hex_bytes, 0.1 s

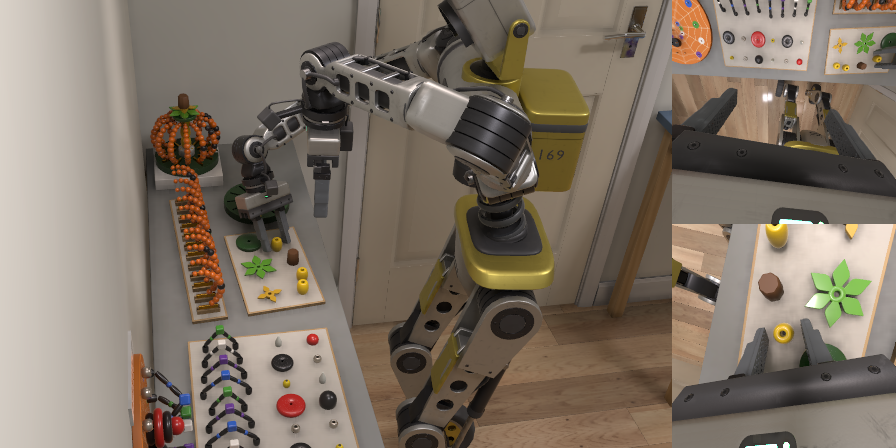R -73 1132 1447, 29 88 -37, -78 0 -62, 42. L 13 752 1106, 0 100 0, -2 0 100, 110. Base. Camera 1160, 3 60 80, 100 -5 0

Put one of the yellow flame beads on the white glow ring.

8008008008008008009F6800800800800800800000800800800
